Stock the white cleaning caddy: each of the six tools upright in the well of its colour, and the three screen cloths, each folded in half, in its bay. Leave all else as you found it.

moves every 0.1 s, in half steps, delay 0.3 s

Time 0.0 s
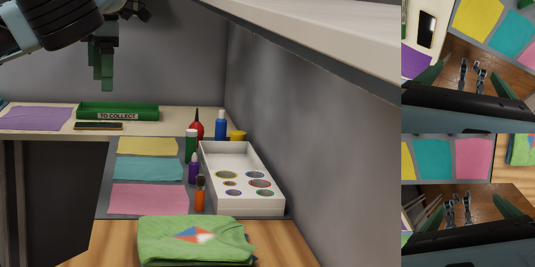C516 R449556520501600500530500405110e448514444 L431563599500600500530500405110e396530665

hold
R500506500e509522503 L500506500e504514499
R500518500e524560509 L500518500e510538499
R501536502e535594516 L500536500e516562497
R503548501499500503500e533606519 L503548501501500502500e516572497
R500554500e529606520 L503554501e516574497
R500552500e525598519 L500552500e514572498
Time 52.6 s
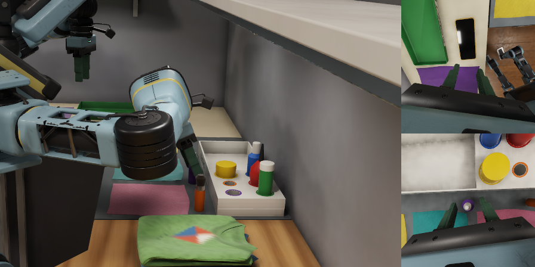C516 R499608543539591510526500404052e478569461 L413580649500600500480500402041e354560687

R500500500500500500467
hold
hold
hold
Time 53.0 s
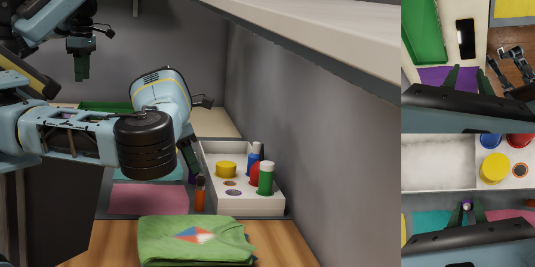C516 R499608543539591511527500404024e477569461 L413580649500600500480500402041e354560687

hold
R496480493
R495458483
R500446460
R511448436
R527456418
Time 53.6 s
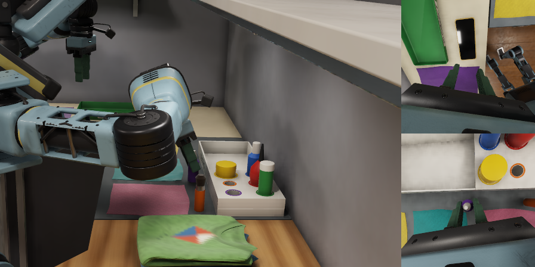C516 R498605542539591511527500404023e477568461 L413580649500600500480500402041e354560687

R543464409501502502500
R556476407
R565486412
R562496426
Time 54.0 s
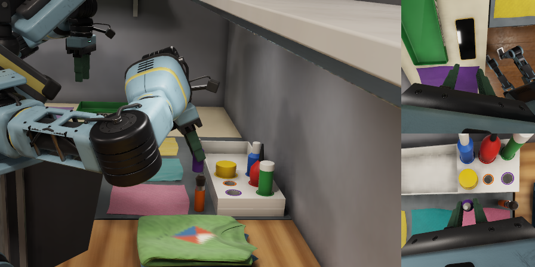C516 R501596530539591511527500404023e471567451 L413580649500600500480500402041e354560687

R554502439
R537514459
R521520479
R508514491
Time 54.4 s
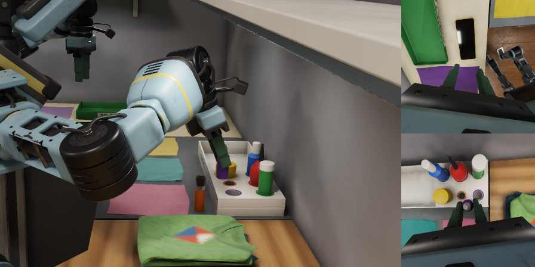C516 R515592510539592511527500404023e462569441 L413580649500600500480500402041e354560687

hold
hold
R501500502
hold
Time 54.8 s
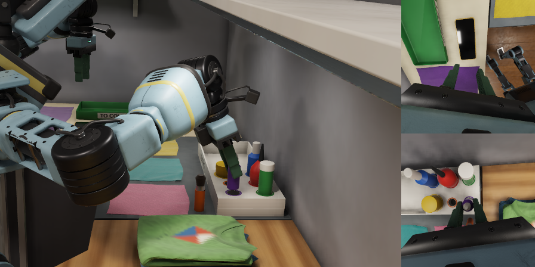C516 R519595506539592511527500404023e459570439 L413580649500600500480500402041e354560687

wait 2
R500502500
R503506501
R503510501
R503510501
R500510500
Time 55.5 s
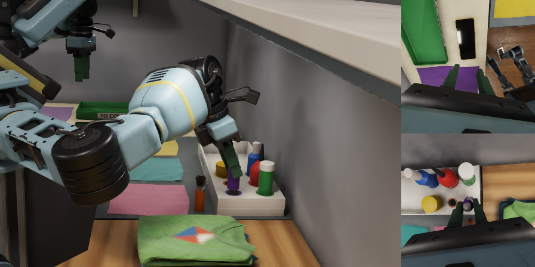C516 R519596506539591511527500404023e459570439 L413580649500600500480500402041e354560687

R500512500
R500512500
R500512500
R497512499
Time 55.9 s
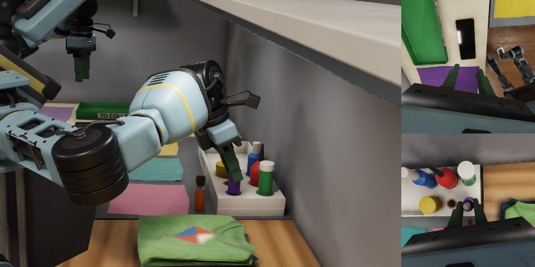C516 R520598506539591511526500404023e459571439 L413580649500600500480500402041e354560687

R497512499
R500510500
R500510500
R500512500
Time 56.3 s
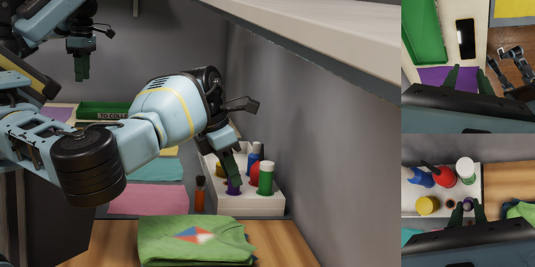C516 R519601506539591511526500404023e458571438 L413580649500600500480500402041e354560687

R500512500
hold
R500502500
hold
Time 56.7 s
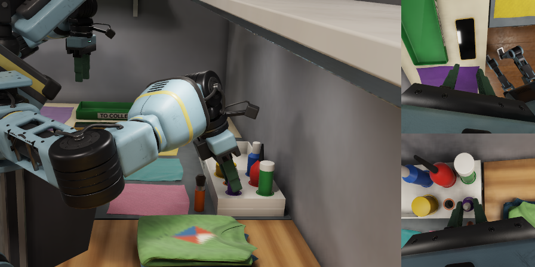C516 R519603506539591511527500404023e458571438 L413580649500600500480500402041e354560687

hold
R500502500500498500512
hold
R500500500500500500500
hold
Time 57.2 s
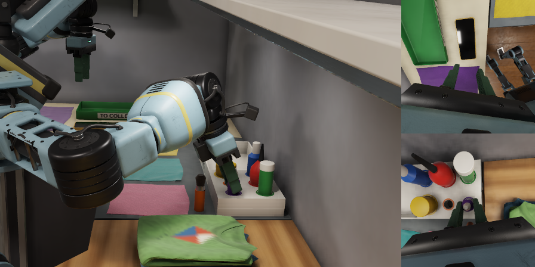C516 R519603506539591511526500404023e458571437 L413580649500600500480500402041e354560687

hold
hold
R485488499500496500514
R468474498500490500500
R449458497500486500500
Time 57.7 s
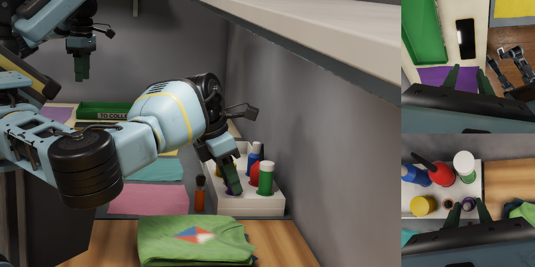C516 R519604506539591511527500404035e458571437 L413580649500600500480500402041e354560687

R436452497500482500500
R440456496500482500500
R453468496501486502500
R470490499501492502500
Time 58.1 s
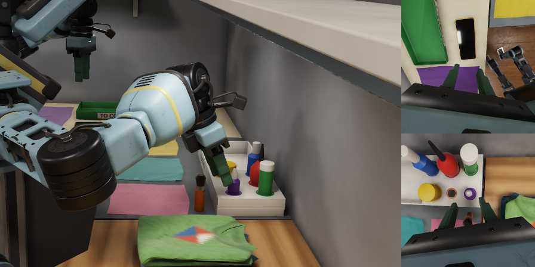C516 R511597506538591514534500406049e455571435 L413580649500600500480500402041e354560687

R483508499500496500500
hold
hold
hold
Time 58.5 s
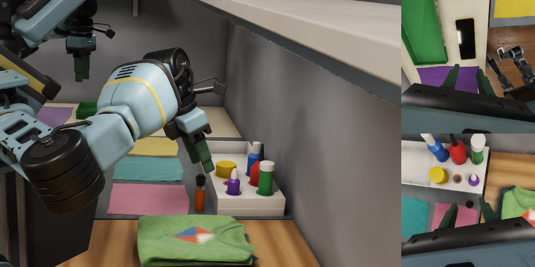C516 R502592505537591517543500409049e450571432 L413580649500600500480500402041e354560687

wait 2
R500520500
R502540499
R501554497e487510492 Le499500498
R499556498e486510490
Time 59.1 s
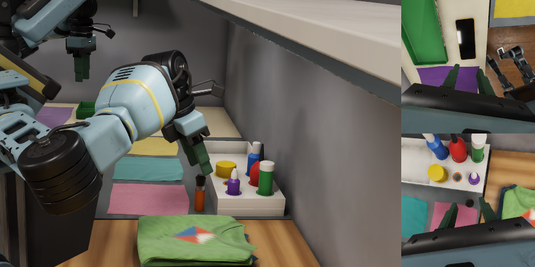C516 R502593505537591517543500410049e449571432 L413580649500600500480500402041e354560687

R499546498e491508492
R499532498
R500518500
hold
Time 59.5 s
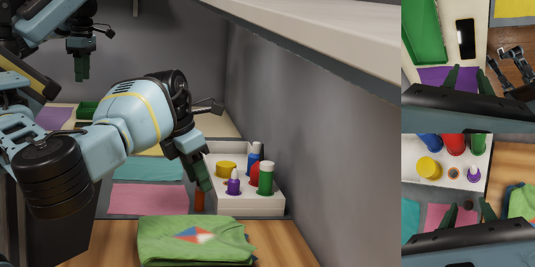C516 R502603505537591517543500410049e447573430 L413580649500600500480500402041e354559687

hold
R500500500500500500460
R500500500500500500460
R500500500500500500460
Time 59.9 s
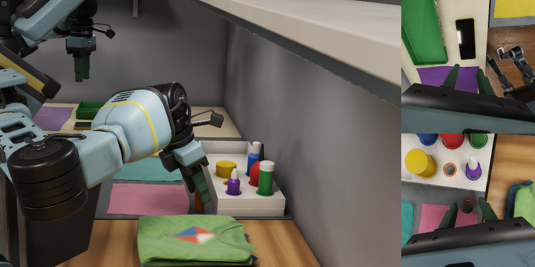C516 R502608505537591517543500410049e446573429 L413580649500600500480500402041e354559687

R500500500500500500469
hold
hold
hold
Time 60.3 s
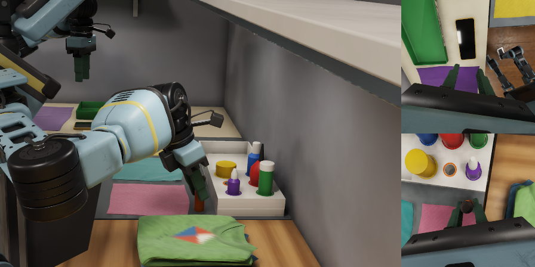C516 R502608505537591517543500410020e446573429 L413580649500600500480500402041e354559687

hold
R500478500
R501456502500498500500
R504444507500494500500
R507446510500488500500
R513462515500482500500
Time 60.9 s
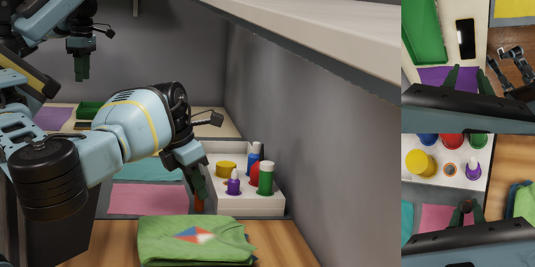C516 R502606505537591517543500410020e446573429 L413580649500600500480500402041e354559687

R517480522500476500500
R523490526500470500500
R526492528500464500500
R527492527500462500500
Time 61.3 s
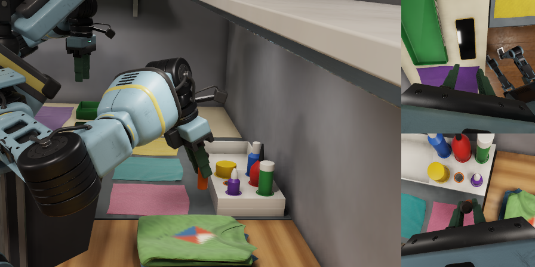C516 R503596506536591520549500413020e450572432 L413580649500600500480500402041e354559687

R529494526500464500500
R531494526500464500500
R531494524500464500500
R526498521500466500500
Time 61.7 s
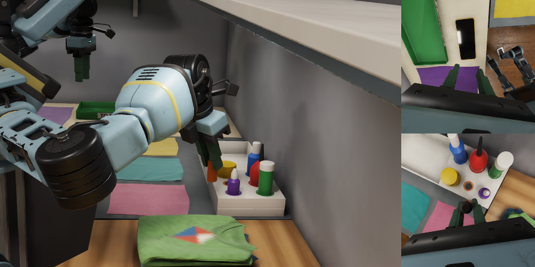C516 R509594513529591528570500429020e455570436 L413580649500600500480500402041e354559687

R522504518500472500500
R516512512499482498500
R508518506499490498500
R503514501
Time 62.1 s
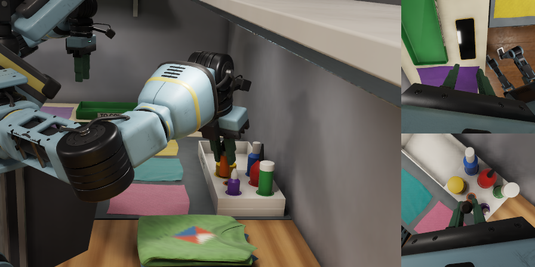C516 R515593518520592535587500450020e461569441 L413580649500600500480500402041e354559687

hold
R500500500
hold
hold
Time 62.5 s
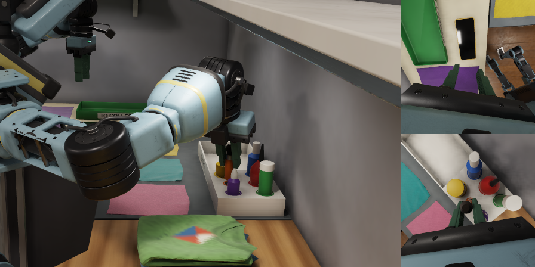C516 R517595519518592536591499458020e463570442 L413580649500600500480500402041e354559687

R502502499
R504504499501498502500
R501508497
R499510498500500500500
R500512500
R500512500
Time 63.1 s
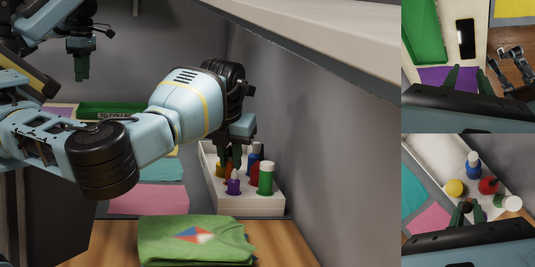C516 R518596519517592537591500459020e463570442 L413580649500600500480500402041e354559687

R500512500
R500510500
R499510498
R499512498
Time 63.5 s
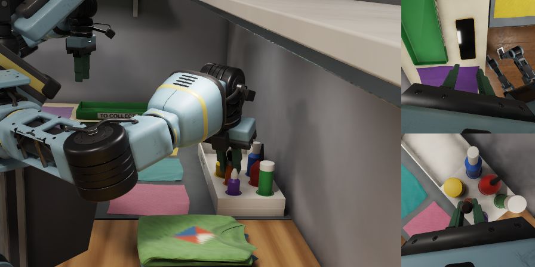C516 R518599519517592536591499459020e462570442 L413580649500600500480500402041e354559687

R500512500
R500512500
R500512500
R500510500
